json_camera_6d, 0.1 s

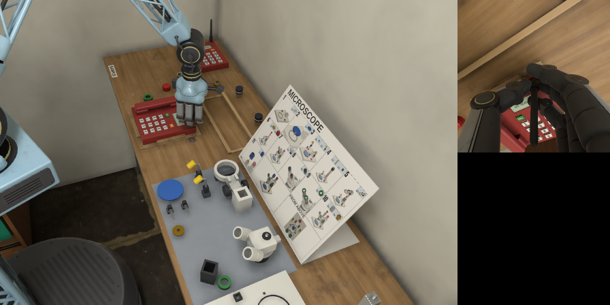R -123 -118 1302, -4 68 73, -18 72 -67, 8, tips 0 -16 175, 30 -3 174, 0 16 179, -30 0 174. Base. Camera 933, 5 -69 -72
{"arm": {"position": [-0.123, -0.118, 1.302], "rotation": [0.982, 0.163, -0.091, -0.181, 0.715, -0.675], "gripper": 0.008, "thumb": [0.000, -0.016, 0.175], "index": [0.030, -0.003, 0.174], "middle": [0.000, 0.016, 0.179], "ring": [-0.030, 0.000, 0.174]}, "base": [0.000, 0.000, 0.000]}

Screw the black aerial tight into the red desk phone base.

{"arm": {"position": [-0.124, -0.117, 1.301], "rotation": [0.814, 0.451, -0.367, -0.579, 0.576, -0.577], "gripper": 0.000, "thumb": [0.000, -0.001, 0.168], "index": [0.030, -0.003, 0.173], "middle": [0.000, 0.000, 0.173], "ring": [-0.030, 0.001, 0.174]}, "base": [0.000, 0.000, 0.001]}
